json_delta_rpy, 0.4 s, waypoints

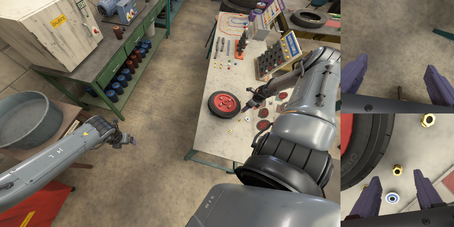R 92 -779 62, 0 0 -100, -21 -98 0, 54. L 501 16 160, 0 -4 -100, -71 -71 3, 94. Base. Camera 205 -47 818, 33 -34 -88, -72 -69 0

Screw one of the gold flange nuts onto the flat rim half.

{"right": {"position": {"x": -0.8, "y": 0.9, "z": -37.6}, "rotation": {"roll": 0.0, "pitch": 0.0, "yaw": 1.0}, "grip": 0.29}, "left": {"position": {"x": -0.2, "y": 0.3, "z": 0.0}}}
